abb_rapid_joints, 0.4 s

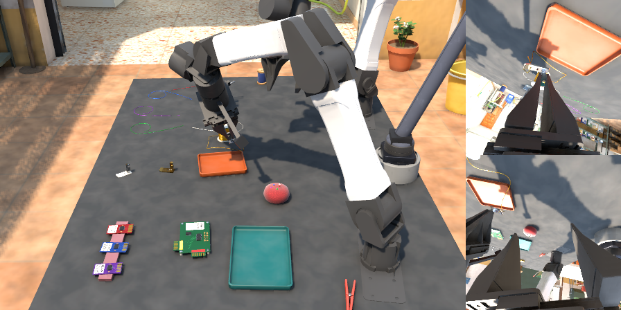R joints 39 -14 111 65 70 -82, 266 -112 951, 1 45 -89, -83 -50 -26, 75. L joints 34 28 82 52 60 -28, 380 7 878, -6 -56 -83, 91 32 -28, 7. Camera 203 1025 1455, 14 -84 -52, -99 -15 -3
T_ROB_R: MoveAbsJ [38.7,-13.8,110.9,65.0,70.0,-82.1], vmax, fine, tool0;
T_ROB_R: g_MoveTo 75.0;
T_ROB_L: MoveAbsJ [33.6,28.3,81.7,52.4,60.0,-27.9], vmax, fine, tool0;
T_ROB_L: g_MoveTo 7.4;

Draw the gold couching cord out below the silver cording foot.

T_ROB_L: MoveAbsJ [34.0,22.7,95.4,36.4,67.3,-30.5], vmax, fine, tool0;
T_ROB_L: g_MoveTo 2.5;
